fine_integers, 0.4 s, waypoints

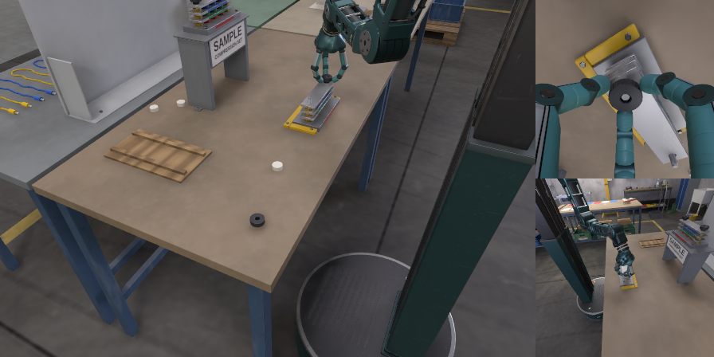R 352 -341 900, 0 0 -100, -50 86 0, 35, tips 0 -26 152, 23 13 153, -22 13 153. Base. Camera -4 763 1442, 36 -67 -65, -89 -45 -2
35241,-34095,89961,8168,-30325,65,3499,0,-2551,15228,2263,1307,15262,-2230,1287,15271,0,0,0

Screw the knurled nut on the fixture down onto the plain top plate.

35146,-33987,89919,-2227,-31334,6,1343,0,-1366,14740,766,393,14545,-695,409,14569,24,0,2
